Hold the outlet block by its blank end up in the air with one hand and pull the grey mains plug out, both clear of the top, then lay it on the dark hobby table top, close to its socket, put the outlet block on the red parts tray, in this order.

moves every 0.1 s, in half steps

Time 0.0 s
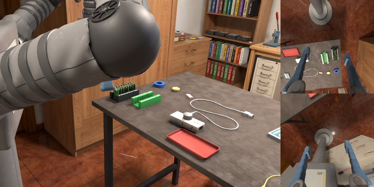C524 R475565419500600500542500409124e495520341 L464561520500600500458500591124e401525568

R500500500500500500460 L500500500500500500460
R504502503500500500460 L506504499498496501460
R511504508501498497460 L516512496494490501460
R523510517503498496460 L535524493489480501460
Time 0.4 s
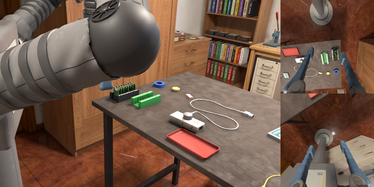C524 R476565420500600500543500409084e495520341 L465562520500600498455501589085e402525568

R536514526505496493460 L555538489483470502475
R551520536507494492468 L570548488480462504500
R562524544508492489500 L578554486478456505500
R567526550509492486500 L581556487477454503500
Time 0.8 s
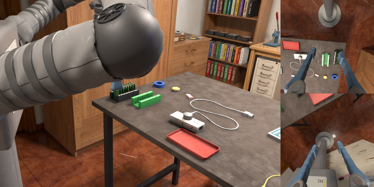C524 R484568426505600504545501411058e496521343 L476570518498599488438509578084e408529568

R571526553510492485500 L583558486475454504500
R574528554510492485500 L585558485474454502500
R574528554510492485500 L585558485474452502500
R574530554510492485500 L585556485474452502500
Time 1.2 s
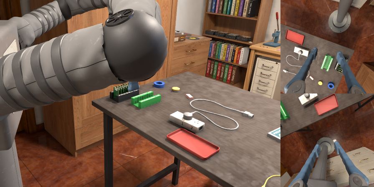C524 R496573434512599509549502413052e498523346 L489579515501597474420516557073e415536567

R574528554509492484500 L585556485476452501500
R575528556509492484500 L585556485476454501500
R575528556510492485500e516530526 L585556485474454502500
R575528556510492485500 L586556487474454502500
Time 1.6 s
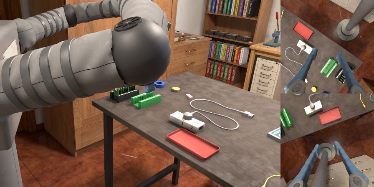C524 R507577443519597515553502416052e500526351 L503588513507592462408520532073e421544566

R574528554510492485500 L586556487474452502500
R574528554510492485500 L587556486476452501500
R574528554510490485500 L586556487476452501500
R574528554510492485500 L586556487474452502500
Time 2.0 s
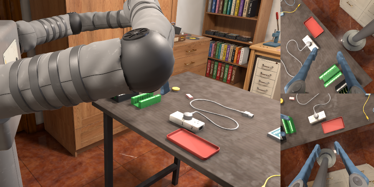C524 R520582452525595521558503418052e502531355 L517597510516587453402520505073e426551565

R574528554510492485500 L586556487474452502500
R574528554509492484500 L586556487474452502500
R574528554509492484500 L586556487476452501500
R572528555512492485500e510542528 L581554487476452501500
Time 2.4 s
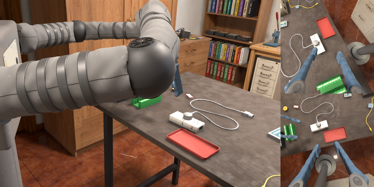C524 R531586461531591526561502421052e504535360 L530606508527580447404517476073e431560562

R572526555512492485500e510544528 L574554486476452501500
R574528554510492485500 L566554483474452502500
R574526554510490485500 L559556483474454502500
R571526553510492485500 L550556483477454503500
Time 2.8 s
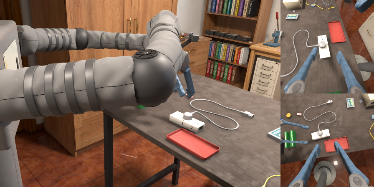C524 R543591469536587533565501424052e505542365 L541615506539573445413509451073e433568560

R567526550510492485500 L543556482477454503500
R560522545509494486500 L532548483479458502500
R546518537508494489500 L523538483482466500500
R534510525 L514524488488478499500
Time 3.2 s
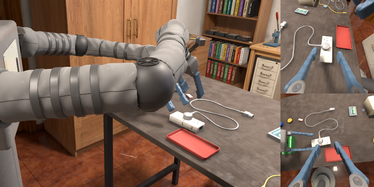C524 R552594476541583538568500427052e506547370 L546623503550568447426501433073e432575559

R520506517504498495500 L508514494493486499500
hold
hold
R503500501
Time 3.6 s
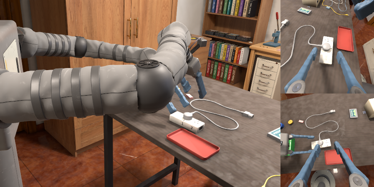C524 R554595478542582539569500427052e506548372 L546624502552567447429500430073e432577559

hold
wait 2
L504514495
L510530493
L514546488
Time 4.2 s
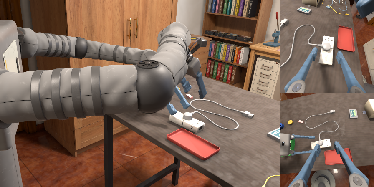C524 R554595478542582539569500427052e506548372 L547627502552567447429500430073e432578558

L515554485
L514550488e515516485
L511538490e512512489
L506522495
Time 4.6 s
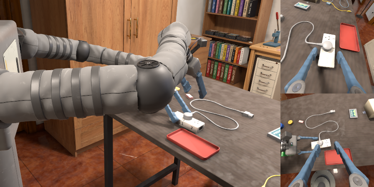C524 R554595478542582539569500427052e506548372 L549634500552567447429500430073e435581556

hold
hold
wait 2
L500500500500500500460
L500500500500500500460
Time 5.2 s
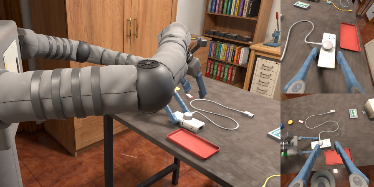C524 R554595478542582539569500427052e506548372 L550635500552567447429500430073e435582555

L500500500500500500460
hold
L500500500500500500460
L500500500500500500490
L500500500500500500490
L500500500500500500490
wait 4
L500498500
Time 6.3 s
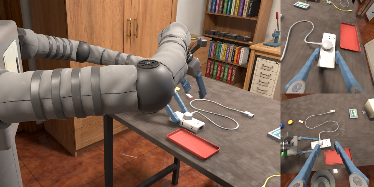C524 R554595478542582539569500427052e506548372 L550635500552567447429500430054e435582555

L500486500
R498500501 L499468498
R491504509 L493438490
R484510517 L484416479
